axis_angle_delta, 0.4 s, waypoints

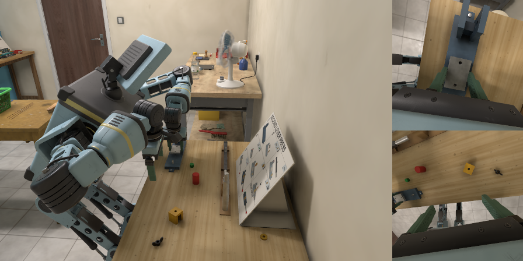R 364 -267 212, 0 19 -98, 0 -98 -19, 110. L 357 158 40, 0 27 -96, 100 0 0, 48. Base. Camera 581 -1077 732, -9 90 -43, 100 9 -1

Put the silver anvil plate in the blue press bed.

right position: 0.0 0.0 0.0
left position: 0.0 0.0 -0.7; rotation: 0.55 -0.53 -0.64 0.1; gripper: 3.8
base: 0.0 0.0 0.0
